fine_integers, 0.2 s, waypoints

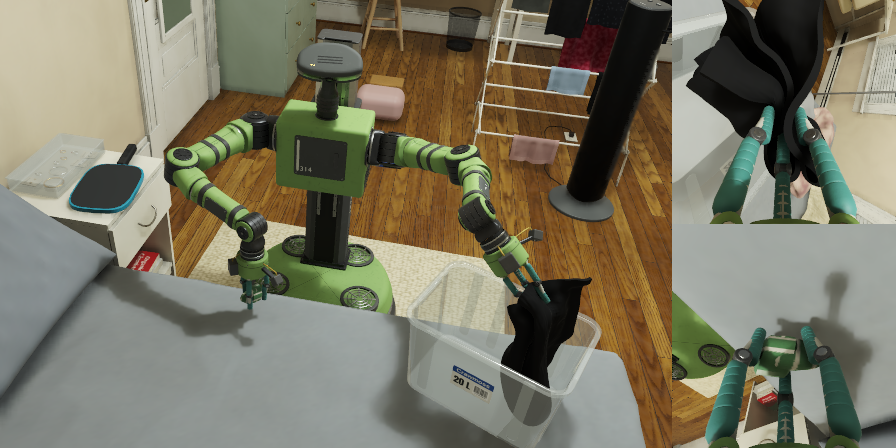R 499 -97 64, 6 2 -100, 100 1 6, 47. L 634 585 333, 32 69 -65, 21 61 76, 27. Camera 1692 281 1222, -80 -11 -58, -18 98 6
49895,-9717,6415,21836,22140,881,4737,63356,58473,33272,4918,26304,11986,2683

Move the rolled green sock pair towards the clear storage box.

50016,-3666,5915,21787,22102,1186,3560,65130,58792,29972,4890,26257,11979,1886
